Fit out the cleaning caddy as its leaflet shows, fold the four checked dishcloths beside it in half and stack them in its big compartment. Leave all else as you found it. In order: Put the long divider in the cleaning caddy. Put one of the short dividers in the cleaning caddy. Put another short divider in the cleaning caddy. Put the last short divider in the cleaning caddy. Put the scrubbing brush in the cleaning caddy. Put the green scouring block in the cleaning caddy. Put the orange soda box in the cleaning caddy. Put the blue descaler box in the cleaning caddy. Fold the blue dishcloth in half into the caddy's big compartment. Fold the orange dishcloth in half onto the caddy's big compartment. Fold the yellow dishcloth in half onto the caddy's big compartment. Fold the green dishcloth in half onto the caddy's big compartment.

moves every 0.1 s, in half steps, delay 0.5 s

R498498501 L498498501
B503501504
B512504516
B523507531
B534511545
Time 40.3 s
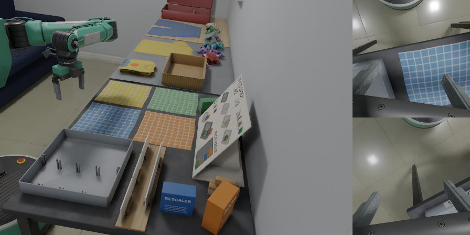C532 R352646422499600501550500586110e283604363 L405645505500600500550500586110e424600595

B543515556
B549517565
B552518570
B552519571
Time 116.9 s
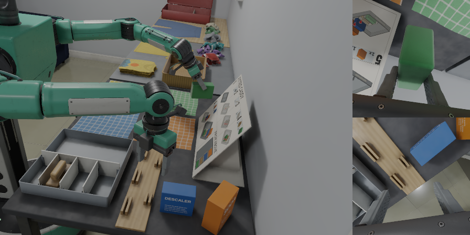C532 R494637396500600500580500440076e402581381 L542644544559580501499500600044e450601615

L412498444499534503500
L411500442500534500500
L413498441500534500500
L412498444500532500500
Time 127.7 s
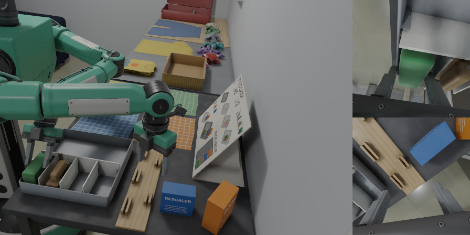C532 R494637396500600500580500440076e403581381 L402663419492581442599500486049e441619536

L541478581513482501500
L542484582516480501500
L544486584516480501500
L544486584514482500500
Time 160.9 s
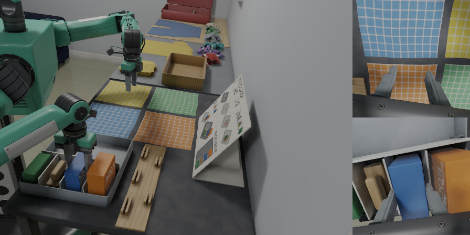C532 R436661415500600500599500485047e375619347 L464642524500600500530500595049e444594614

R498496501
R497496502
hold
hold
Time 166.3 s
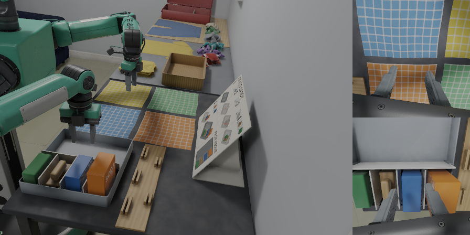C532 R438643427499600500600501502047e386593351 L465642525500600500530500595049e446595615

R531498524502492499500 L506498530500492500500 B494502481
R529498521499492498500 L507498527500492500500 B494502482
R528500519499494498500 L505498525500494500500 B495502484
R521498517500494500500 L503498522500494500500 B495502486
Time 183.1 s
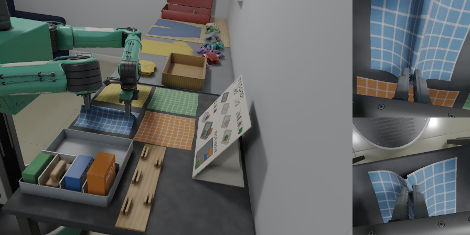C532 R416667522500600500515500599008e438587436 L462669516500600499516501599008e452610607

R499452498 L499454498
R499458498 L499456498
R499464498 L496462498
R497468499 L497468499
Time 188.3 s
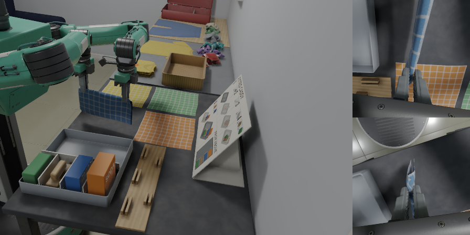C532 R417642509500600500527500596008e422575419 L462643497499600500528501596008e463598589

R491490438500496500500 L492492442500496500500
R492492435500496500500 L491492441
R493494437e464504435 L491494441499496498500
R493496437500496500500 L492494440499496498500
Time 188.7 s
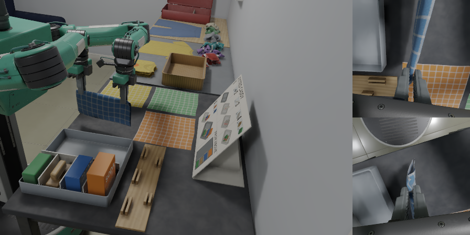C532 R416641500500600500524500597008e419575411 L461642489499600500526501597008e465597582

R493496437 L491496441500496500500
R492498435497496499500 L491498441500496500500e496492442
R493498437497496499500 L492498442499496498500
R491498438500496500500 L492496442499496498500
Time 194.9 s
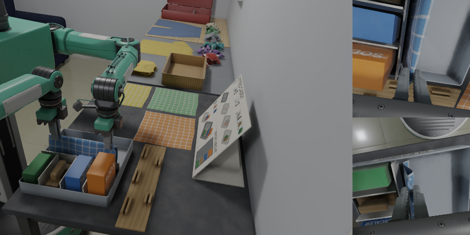C532 R409655444499600499514501599008e379595359 L457655437499600499515501599008e460601531

R500512522496500501500 L500510522496500501500
R499512520496500501500 L501510519496500501500
R501512519496500501500 L504512519496500501500
R501512519496500501500 L501514519496500501500
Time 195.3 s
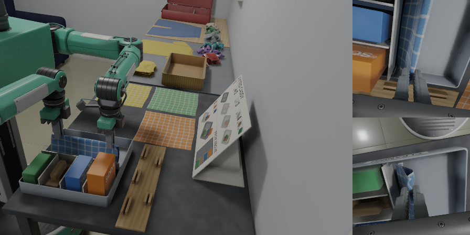C532 R410658449499600496514504599008e386595363 L458658442499600496515505599008e462603537

R501514519494500499500 L501516519496500501500
R501516519494500499500 L501514519496500501500
R501516519496500501500 L503514518494500502500
R501514519496500501500e526498523 L503514518493500500500
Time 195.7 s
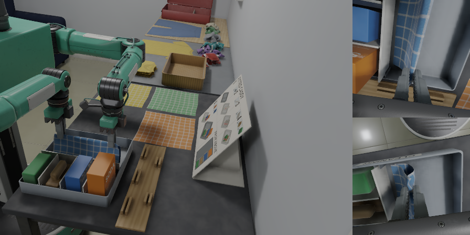C532 R410660453498600493514507599008e393595368 L458661446498600492515508598008e464606543

R500514517494500502500e527500525 L501516519494500499500
R498514518494500502500e527506525 L500514517496500501500
R498516518496500501500 L501516516494500502500
R500516517494500499500 L503516515494500502500
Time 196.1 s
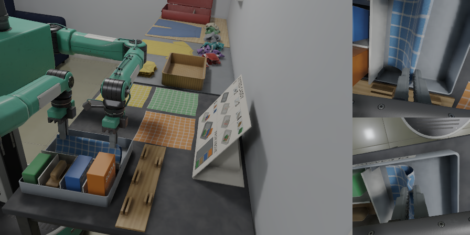C532 R411664457498599489514511598008e399597373 L459665450497599489515512598008e465609548

R501516516493500500500 L501516516494500502500
R500516514 L501516516494500499500
R500518514496500501500 L500516514494500499500
R497518514494500502500 L501518512496500501500
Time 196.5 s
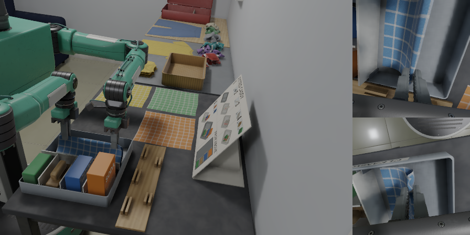C532 R411667460497599485514515598008e405597379 L459668453497599485515515598008e466612554

R499518513493500500500 L502518513494500502500
R499518513494500499500 L502518513494500502500
R499516513496500501500 L501516512496498501500
R498514511496500501500 L500514510494498499500e500506517
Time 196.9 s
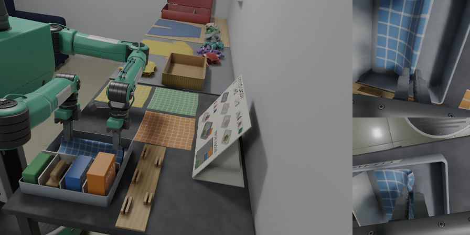C532 R412672463497598481514519597008e410599384 L460672456497598480515520597008e466615559

R498510508 L500510507
R500506507498500501500 L500506507497500499500
R498504504498500501500
hold
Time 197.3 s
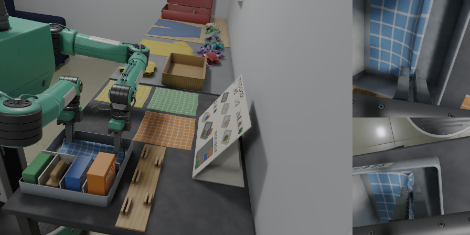C532 R412675465497597477514523596008e414601390 L460676458495597477515524596008e466619564

hold
hold
hold
R498498501
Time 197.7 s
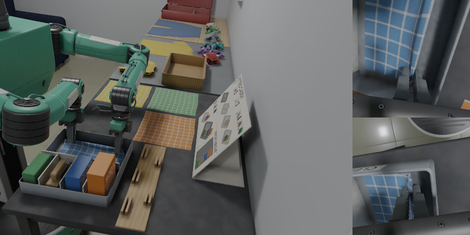C532 R412678467496597475513526596008e416602392 L460679460496597474514526595008e466619566

R498498501500500500504 L498498501500500500504
hold
R500498500500500500505 L498498501500500500505
hold
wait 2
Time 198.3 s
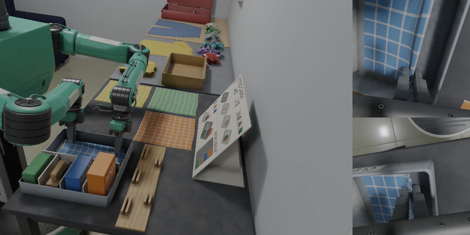C532 R412678467496597475513526596012e416602392 L460679460496597474514526596012e466619566

hold
hold
hold
L497498499
R497500499
L497500499
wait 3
R498492501 L498492501
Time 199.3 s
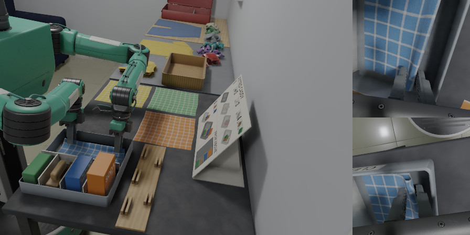C532 R413678467496597475513526596017e416602392 L460679460496597474514526596017e466619566

R499488503 L499486503
R499482506 L499480506
R498476508 L500476507
R498470508 L498470508
R500466510500500500503 L500466510500500500503
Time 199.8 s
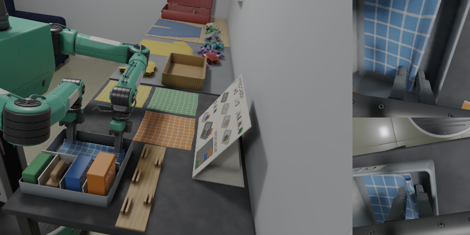C532 R413677467496597475513526596017e416602392 L460678460496597474514526596017e466619566

R501462512503500501500 L501462512502500499500
R501460512506500498505 L499460513506500498506
R499458513511500498500e488476489 L499458513511500498500
R499458516513500498505 L500458514513500498504
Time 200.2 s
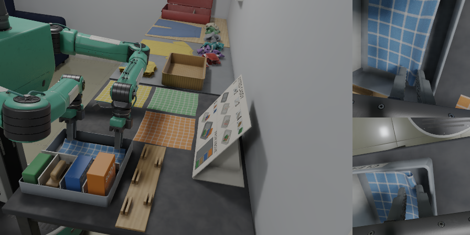C532 R413673468496597475513526596017e416599393 L460673461496597474514526595017e466617567

R500462514513500498500 L500460514513500498500
R501464512512500499503 L500464514513500498503e499464488
R500470510510500500500 L499470513512500499500
R500476510509500499500 L500474510509500499500
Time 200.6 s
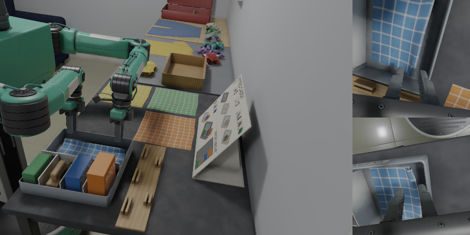C532 R413664471497598479513521597025e415594392 L461665464497598478514522596026e467612568

R498480508506500498500 L499480506506502498500
R499486506504500499500 L499486506504500499500
R499492503 L498492504503500501500
hold
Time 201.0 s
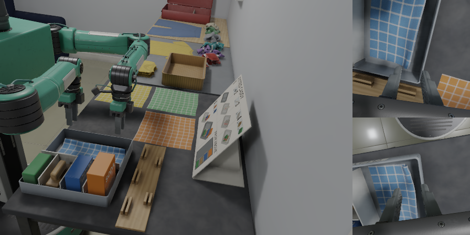C532 R413657473498599488514512598033e413592389 L461658466498599488515513598033e467605566

hold
R511500509500500500503 L513500508500500500503
R527500518502500499500 L529500517502500499500
R544502528 L545500527
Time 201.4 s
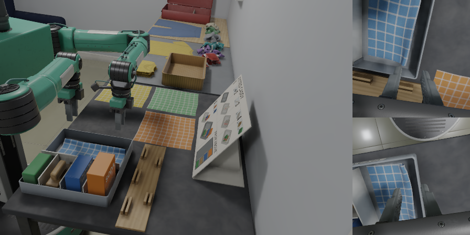C532 R414654474498600492514509599033e411591388 L461655467498600491515509598033e466602565

R557502533503500501500 L557500533502500499500
R567502541504500499500 L568502538504500499500
R575500545e527506539 L576502543
R578500546503500498503e527502542 L577500544504500499500
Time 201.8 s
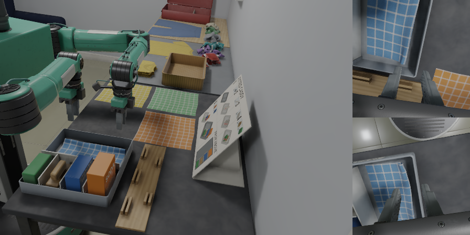C532 R418654477499600492514508599036e413592390 L466655470498600492515508598036e466603566

R579502547503500498500 L578500546503500498504
R578504546506500498500 L576500543503500498500
R578502546506500498500 L578500543504500499500
R577504544 L576504543504500499500
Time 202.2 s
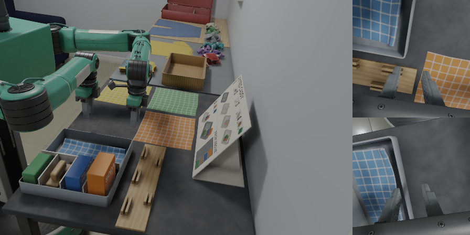C532 R431655484498600494514506599036e418593397 L479656477498600494515506599036e466603572

R575510545503500498500 L574510541503500498500e499500503
R575518545505500497500 L574518541503500498500
R573526542503500498503 L573524539
R569536540 L569534537
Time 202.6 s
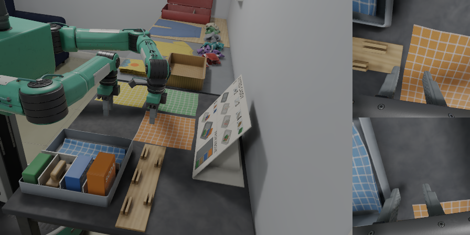C532 R449655494499600498514503599039e424595408 L496656487499600497515503599040e466604576

R566542539 L566540535
R560542534 L559542532
R551540528 L550536526
R539530522 L538528520
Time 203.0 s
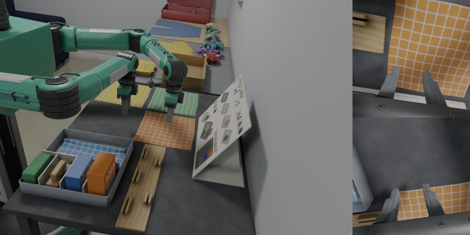C532 R468660505499600500514500599042e429599420 L515662497499600500516501599040e466605576

R527520515 L526518513
R513510508 L512508506
L501500502
hold
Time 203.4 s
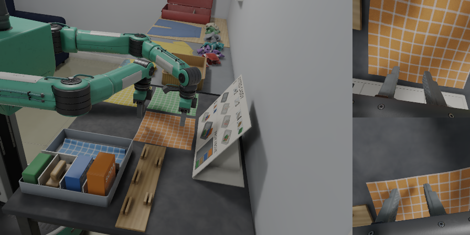C532 R481670512499600500514500599042e432605433 L527671504499600500516500599040e466610574

hold
hold
hold
R498498497
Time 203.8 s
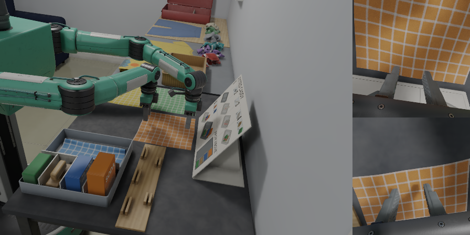C532 R483672514499600500514500599042e432608438 L530673506499600500516500599040e466611573

R498496497 L498496497
R498496497
L496498498
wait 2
R497502499 L497502499
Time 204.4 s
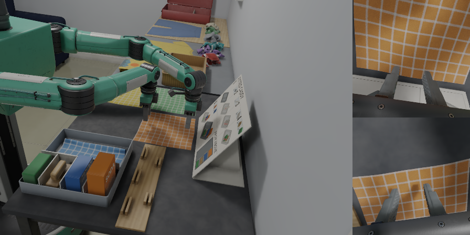C532 R483672513500600500514500599042e432608437 L530673505499600500515500599040e466611573

R499508498 L498508501
R498514497 L498514501
R498516497 L499518503
R499520496 L501522502e499510491
R501522497 L501524502e499508491
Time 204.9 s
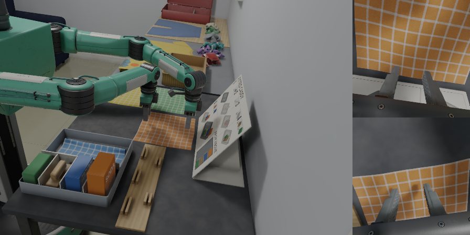C532 R483672513500600500514500599042e432608437 L530673505499600500516500599040e466612573

R501520497 L499524503
R501518497 L499520503
R499514498 L499514503
R498510497 L497510499
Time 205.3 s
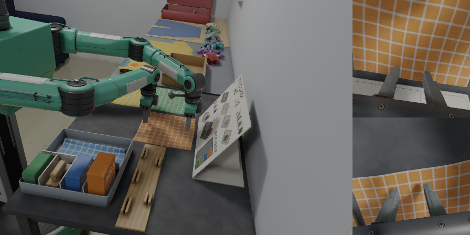C532 R484675513500600500514500599042e432610437 L531677506499600500516500599040e466613573

L497504499
hold
hold
R497498499
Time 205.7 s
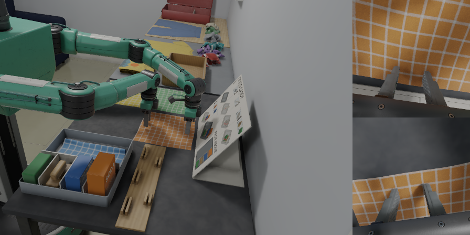C532 R484681512499600500514500599042e432612437 L531682507499600500516500599040e466615572

R497500499 L497500499
R497504499 L497502499
R499504498 L497504499
R499504498 L497506499
R499504498
R499506498500500500495 L497506499500500500497
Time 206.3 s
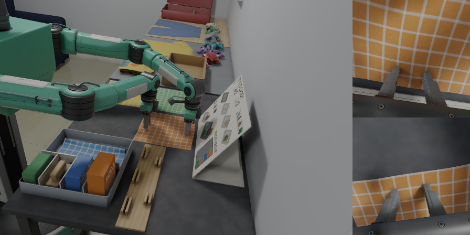C532 R484681512500600500514500599042e432613437 L531684507499600500516500599040e466616572

hold
R499504498
R499504498500500500497 L498506497498500501497
R499504498500500500494 L498504497498500501495
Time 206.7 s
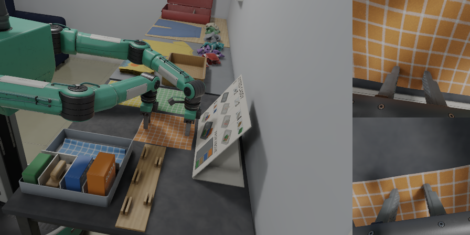C532 R484682512500600500514500599042e432613437 L531684507500600500516500599040e466616572

hold
R498504497499500498495 L498506497500500500494
hold
R498504497500500500495 L495504496500500500495
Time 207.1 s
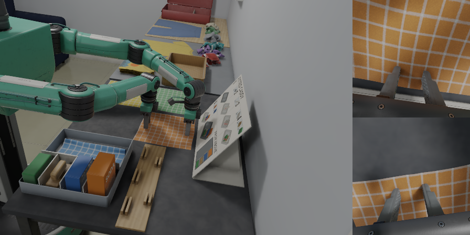C532 R484682512500600500514500599035e432614438 L531684507500600500515500599035e466616572

hold
R498504497500500500495 L496504498498500501495
hold
R499504498500500500495 L496504498500500500495
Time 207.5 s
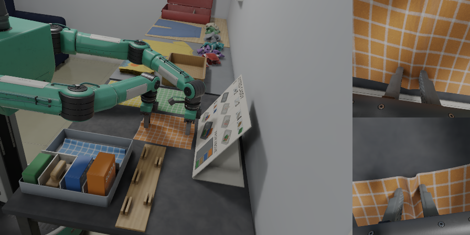C532 R484682512500600500514500599028e432613437 L531684507500600500515500599028e466616572

hold
R497504499500500500495 L498506497500500500496
hold
L496504498498500501497
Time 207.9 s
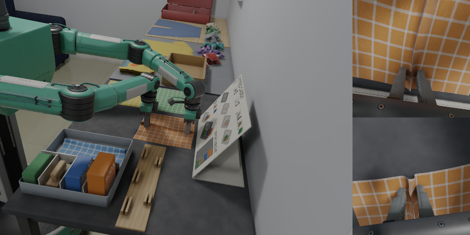C532 R484682512500600501514499599019e432614437 L531684507499600500515500599019e466616572

hold
R497504499500500500497 L497506499500502500497
hold
R499504498500500500495 L496504498500500500500
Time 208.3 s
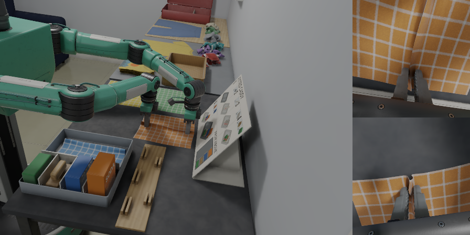C532 R484682512500600500514500599010e432614437 L531684507500600500515500599011e466616572

hold
hold
hold
L497506499
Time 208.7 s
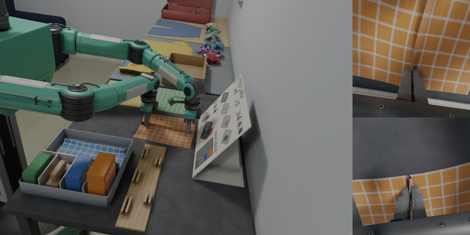C532 R484682512500600500514500599004e432614437 L531684507500600500515500599002e466616572

hold
hold
hold
hold
L497504499
hold
L497506499
hold
hold
hold
L497504499
hold
L497506499
hold
hold
hold
hold
L497504499
hold
L497506499
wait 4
